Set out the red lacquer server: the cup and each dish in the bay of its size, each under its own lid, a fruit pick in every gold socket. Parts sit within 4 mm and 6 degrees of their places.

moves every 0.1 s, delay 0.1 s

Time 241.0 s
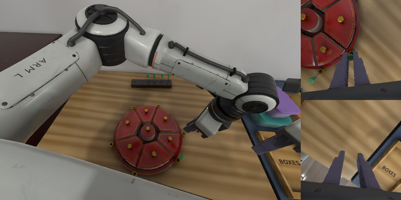C552 R583598278500600500592500539030e631538221 L533610300482597518570500572011e475528310 E514552

L501507500
L501505500500500500516
hold
hold
hold
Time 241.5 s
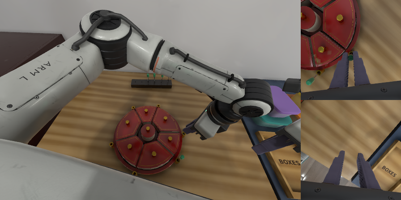C552 R583598278500600500592500539030e631538221 L533613300481597518570500572027e476530310 E514552

hold
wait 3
L500499500
L500496500
L500493500
L499486500
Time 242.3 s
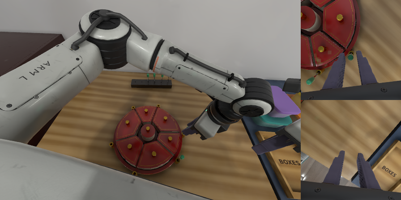C552 R583598278500600500592500539030e631538221 L533612300482597518570500572027e476530310 E514552

L499480502500501500500
L497482511501502500500
L494489522501503501503
L491495537501505502500
L488498550502506502500e482497508
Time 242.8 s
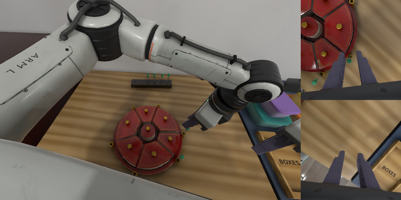C552 R583598278500600500592500539030e631538221 L531604307482596520573500569027e471526312 E514552

L486500557502507502500e481497508
L485500561502508502500e482498507
L485500561503509502500
L485499561503509501500
L485499561503508501500
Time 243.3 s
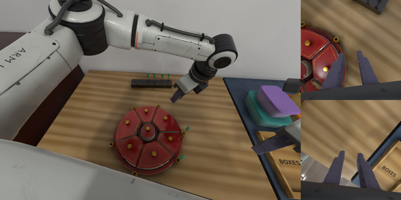C552 R583598278500600500592500539030e631538221 L524604336481595525581500559030e463525315 E514552

L485500561503508502500
L486500561503508502500
L487500559504508501500e501507501
L488500552504508501500e504506500
L491501543503507501500e506507498
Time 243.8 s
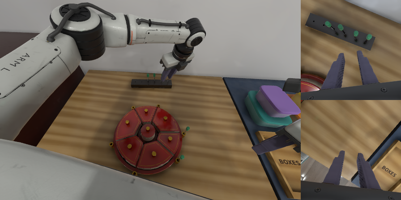C552 R583598278500600500592500539030e631538221 L516604370483593532589501546030e460530316 E514552

L495501528502504500500
L498500514
L501500504501501500500
L502500501501501500500
L501500500
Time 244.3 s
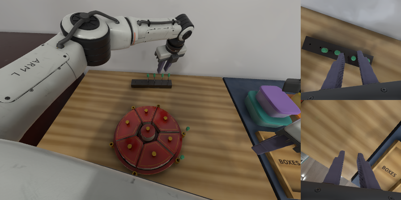C552 R583598278500600500592500539030e631538221 L512604384484592535592501540030e463533316 E514552

hold
L500500500
L501503499
L501507499
L501513499
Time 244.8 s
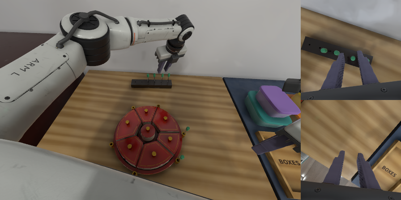C552 R583598278500600500592500539030e631538221 L513605384484592536592500539030e463533316 E514552

L500516499
L500516500
L500513500500500499500
L500509500
L500506500
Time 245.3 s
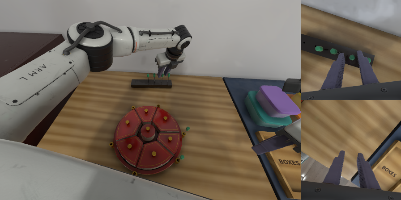C552 R583598278500600500592500539030e630538221 L513613383485592536592500539030e463537316 E514552

L500503500
hold
hold
L500500500500500500469
hold
hold
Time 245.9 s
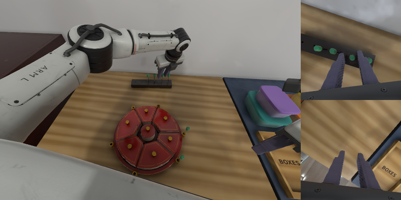C552 R583598278500600500592500539030e631538221 L513614383485592536592500539030e463538316 E514552

hold
hold
hold
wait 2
R498500503 L501492500
R495500509501500500500 L500483499500499500500
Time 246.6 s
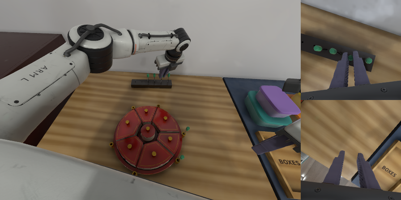C552 R583598278500600500592500539030e631538221 L513614383485592536592500539011e463538316 E514552

R488500521503500501500 L495469493500496500500
R481500533505500502500 L490459485500492500500e485470502
R474500545507500503500e492499538 L481463472499484500500
R470500553508500504500e488498542 L472474458498477500500
R469499555509500504500 L466487449498472500500
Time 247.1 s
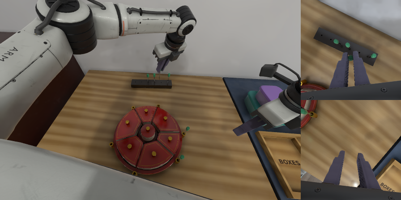C552 R571598299496599510592500539030e626538239 L505595371478592532581499559011e453523318 E514552

R468499556509499503500 L463497444498469500500
R468499556509499503500 L463501442498468500500e472491501
R468499556510500504500 L463501442498467500500
R469499556510500504500 L463501441498467500500
R469499556509500504500 L464500442498468500500
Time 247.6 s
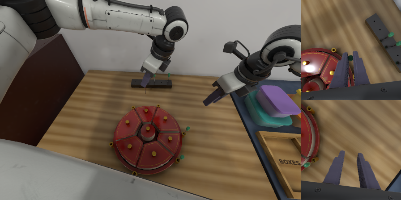C552 R553597330489596525592500539030e614540261 L485594340466593514533498594011e435518318 E514552

R468499556509500504500 L464501442498468500500e469497497
R468499556510500504500 L465501441498468500500e468496495
R469499556510500504500 L466501441498468500500e465497493
R469500556510500504500 L467502442498468500500e463499491
R469503556510500503500 L468507444499468500500e462502489
